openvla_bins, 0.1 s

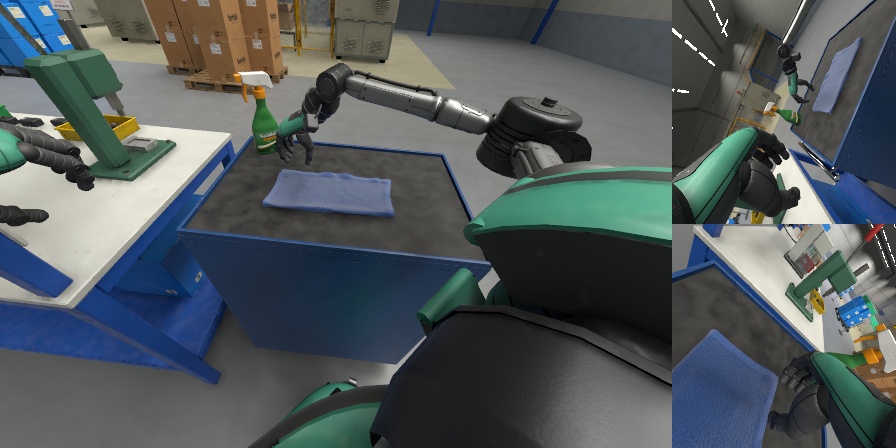R -103 -174 604, 2 55 84, -97 -20 16, 41, tips 15 19 125, 21 75 125, 4 75 125, -12 74 122, -27 76 110. L -342 -34 277, -27 25 93, -51 78 -36, 41, tips 15 -19 124, 21 -74 125, 4 -75 125, -13 -75 122, -28 -77 109. Camera 385, 5 -69 -72

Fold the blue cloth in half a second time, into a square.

123 129 126 122 121 123 108 128 128 128 128 128 128 128 128 128 128 128 128 128 128 128 128 128 128 128 128 128 109 128 128 128 128 128 128 128 128 128 128 128 128 128 128 128
